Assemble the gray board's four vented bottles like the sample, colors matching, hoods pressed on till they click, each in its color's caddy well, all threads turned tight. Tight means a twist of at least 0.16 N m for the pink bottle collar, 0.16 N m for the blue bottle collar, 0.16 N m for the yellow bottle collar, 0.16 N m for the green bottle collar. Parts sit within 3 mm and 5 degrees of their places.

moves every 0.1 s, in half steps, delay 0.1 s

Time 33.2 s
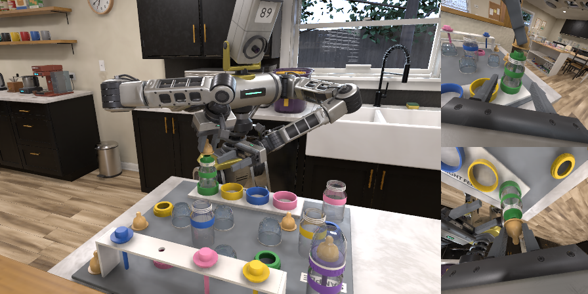C519 R487572455476587544412500452032e429529445 L500589463419517444443500582068e607544500

R498528500
R498526500498500500514
R500516500
hold
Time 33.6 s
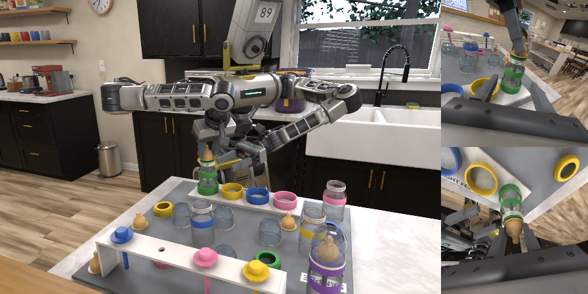C519 R487577455476587544412500452046e429531445 L500589463419517444443500582068e607544500

hold
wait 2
R512506464492488496500
R526512426482474488525
R541516396474464482500
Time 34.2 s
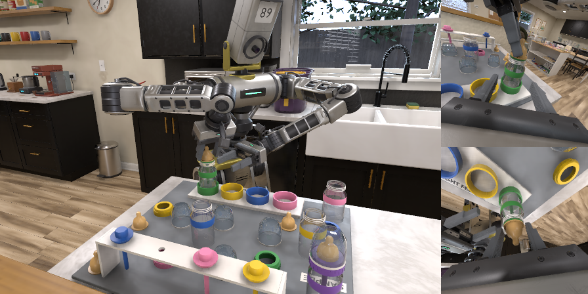C519 R487578452476588541414500449046e430531444 L500589463419517444443500582068e607544500

R549518380470458476500e534490480
R553520372470454472500e528492484
R555522370472452468500e526500486
R555524372474452466500e520510488
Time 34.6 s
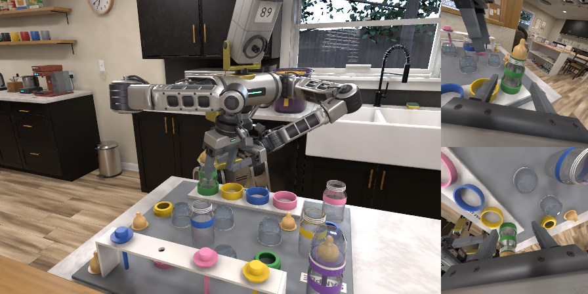C519 R497582428483597516432500426071e437529440 L500589463419517444443500582068e607544500

R557524374476452464500e520512488
R557524376480454462500
R559526376484454462500
R559532380486454462500
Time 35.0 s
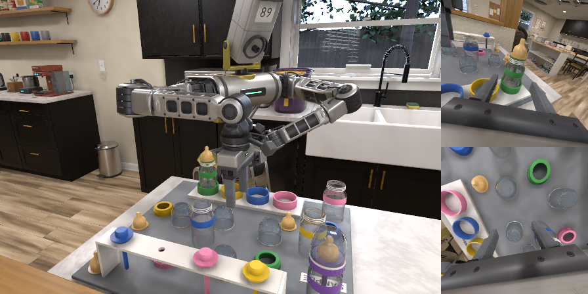C519 R509587401506600498462501408071e442532437 L500589463419517444443500582068e607544500

R555536388490456462500
R543542410494466468500
R530544438496476476500
R516528468496488486500
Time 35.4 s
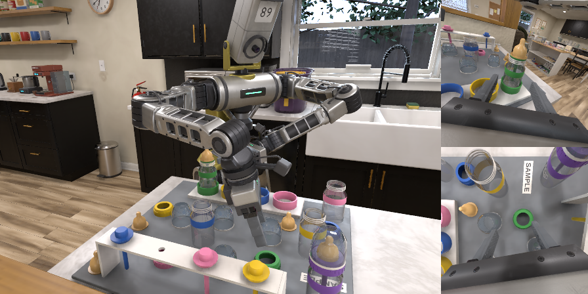C519 R520595378532595498492501400071e453539433 L500589463419517444443500582068e607544500

hold
hold
R500500500
R500504500
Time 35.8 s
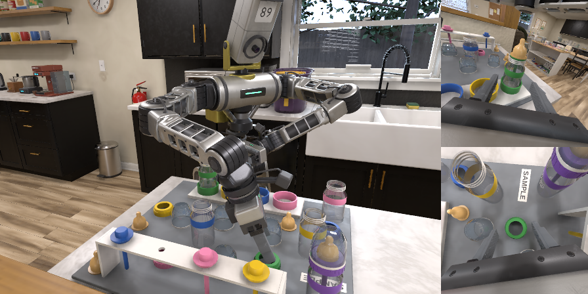C519 R522598374538593499497500400071e456542432 L500589463419517444443500582068e607544500

R502520500
R502538500
R502548500
R500544498
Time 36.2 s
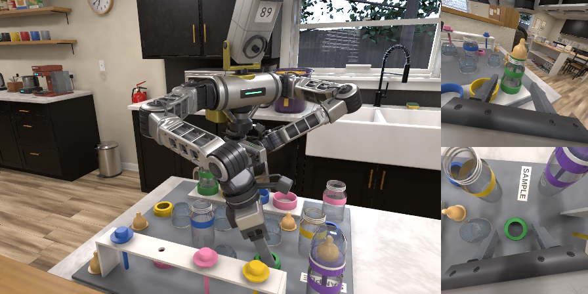C519 R522602374538593498497499400071e457544432 L500589463419517444443500582068e607544500

R500526500
R500508500
hold
R500500500502500500478
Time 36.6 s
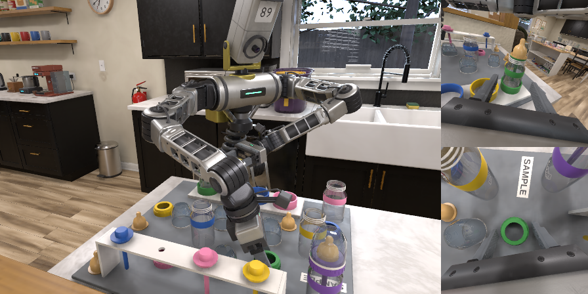C519 R522608374538593498497499400071e458547432 L500589463419517444443500582068e607544500

hold
R500500500
hold
hold
R500500500500500500493
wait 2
R498468508500492500504 L476506484
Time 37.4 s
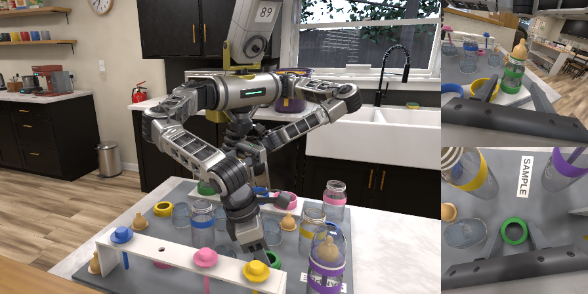C519 R522608374538593499497500400054e458547432 L500589463419517444443500582068e607544500

R494434520500482500500 L454510468
R480416548500460500500 L440512460
R469416578500436500500 L440512458
R463420596500420500500e452464516 L448512464
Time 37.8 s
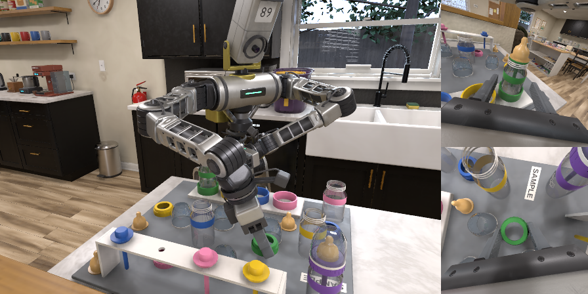C519 R520597379537593504512500401054e454542432 L492591458419517444444500583068e600547496

R459426604502414502500 L460510472
R455434610502410502500 L476504484
R451438612502406500500 L492500494498500500482
R449442614502402500500
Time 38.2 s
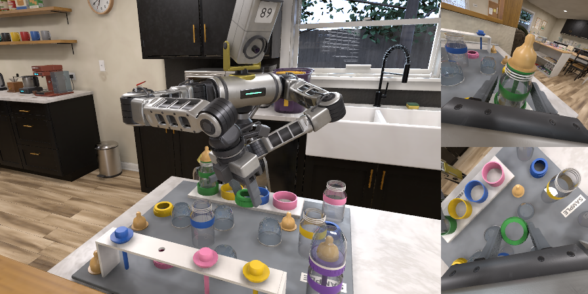C519 R512581401528593524567499426054e444536436 L483593452419517444444500583068e591550493

R449446612502402502500
R447450612502400502500
R445456612502400500500e478486514
R445462612502398500500e480482514 L500500500500500500495
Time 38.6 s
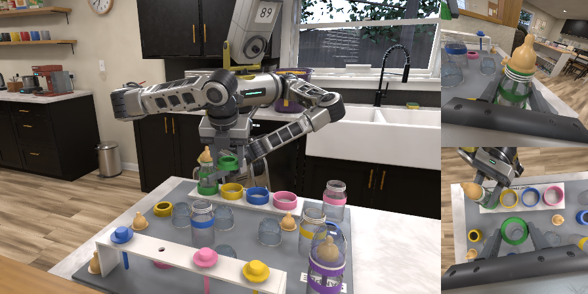C519 R501570425504593536599500488054e437534439 L483592451419517444444500583054e591550493

R447472610502398502500e482468516
R449496602502404502500e482476516
R455524590502416502500e482490514
R474550554504448502500e488508506
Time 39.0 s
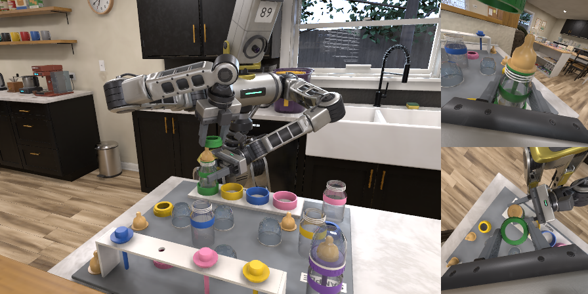C519 R490564447479593529582501558054e432529443 L483592451419517444444500583054e591550493

R492564520
R500546502502498500500
R500516500
hold
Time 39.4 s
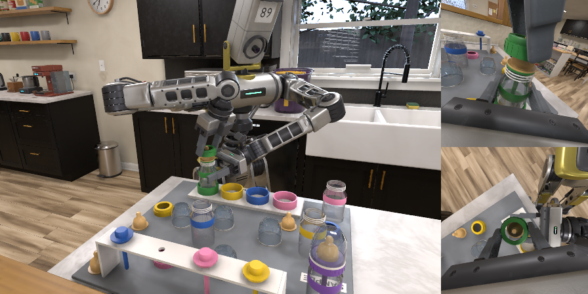C519 R487575454471592525566500575054e431532444 L483593451419517444444500583054e591550493

R500500500
R500502500
R500514500
R500524502
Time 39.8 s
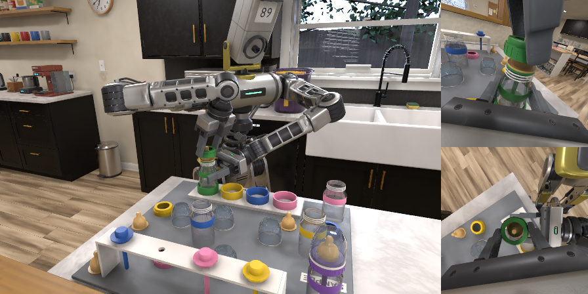C519 R487575454472593525566500575054e430532444 L483592451419517444444500583054e591550493

R500522502
R500514500
R500508500
hold
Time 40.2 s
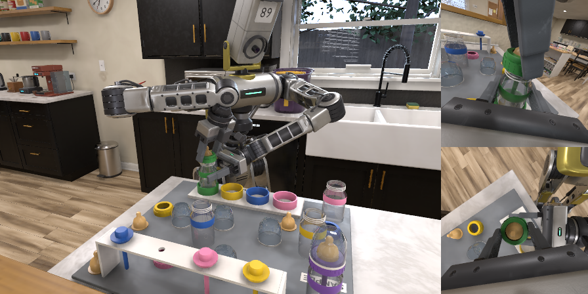C519 R486579455472593525566500575054e430533444 L483592451419517444444500583054e591550493

hold
R500500498
R502500498
hold
R502506502
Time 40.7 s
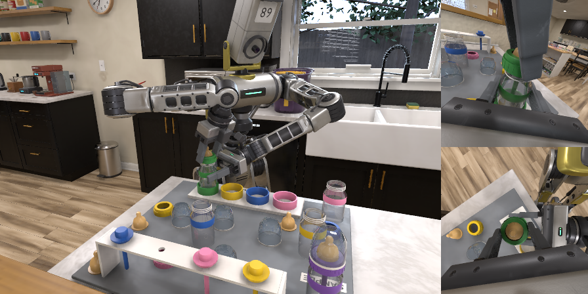C519 R487580454472593525566500575054e430533444 L483592451419517444444500583054e591550493

R500510502
R500508500
hold
hold
R498504500500500500510 L500500500
